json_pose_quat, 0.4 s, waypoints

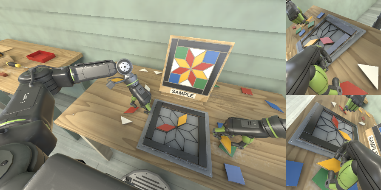R 350 -227 37, -11 3 -99, 21 98 1, 19, tips 17 23 107, 17 69 108, 7 45 63, -10 42 56, -22 42 51. L 383 141 32, -11 3 -99, 25 97 0, 26, tips 16 -18 106, 16 -76 108, 6 -43 74, -10 -40 66, -21 -39 59. Base. Camera 97 26 476, 64 23 -73, 33 -94 0
{"right": {"position": [0.350, -0.227, 0.037], "rotation": [0.058, -0.103, -0.993, -0.009], "gripper": 0.019, "thumb": [0.017, 0.023, 0.107], "index": [0.017, 0.069, 0.108], "middle": [0.007, 0.045, 0.063], "ring": [-0.010, 0.042, 0.056], "little": [-0.022, 0.042, 0.051]}, "left": {"position": [0.383, 0.141, 0.032], "rotation": [0.057, -0.125, -0.990, -0.007], "gripper": 0.026, "thumb": [0.016, -0.018, 0.106], "index": [0.016, -0.076, 0.108], "middle": [0.006, -0.043, 0.074], "ring": [-0.010, -0.040, 0.066], "little": [-0.021, -0.039, 0.059]}, "base": [0.000, 0.000, 0.000]}

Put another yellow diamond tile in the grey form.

{"right": {"position": [0.346, -0.152, 0.036], "rotation": [0.055, 0.170, -0.984, 0.008], "gripper": 0.004, "thumb": [0.017, 0.029, 0.104], "index": [0.018, 0.063, 0.106], "ring": [-0.011, 0.042, 0.057]}, "left": {"position": [0.386, 0.185, 0.018], "rotation": [0.059, -0.193, -0.979, -0.012], "middle": [0.006, -0.044, 0.074], "ring": [-0.010, -0.040, 0.065]}}
